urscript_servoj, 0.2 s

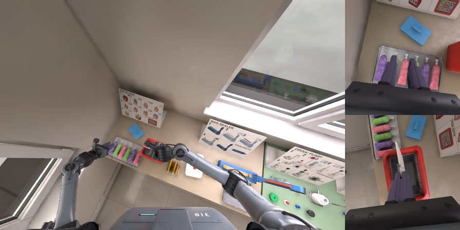R joints 10 11 -61 99 -38 -62 -148, 278 128 308, 16 43 -89, 94 -34 0, 2. L joints -24 24 26 82 -49 -22 -170, 322 469 208, 50 -18 -85, -34 -94 0, 26. Torso joints 715. Base. Head 0 69. Camera 216 0 1103, 36 0 -93, 0 -100 0
servoj([0.1731, 0.1923, -1.0568, 1.7363, -0.6578, -1.0758, -2.5859]) # right
rq_move(249) # right
servoj([-0.4246, 0.4153, 0.4458, 1.4352, -0.8549, -0.3773, -2.9687]) # left
rq_move(185) # left
set_torso([0.715])
set_base([0.000, 0.000, 0.0000])
set_head([0.0011, 1.1986])

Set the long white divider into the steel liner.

servoj([0.2006, 0.2079, -1.1182, 1.6792, -0.5723, -1.0144, -2.6153]) # right
rq_move(255) # right
set_base([0.000, 0.000, 0.0002])
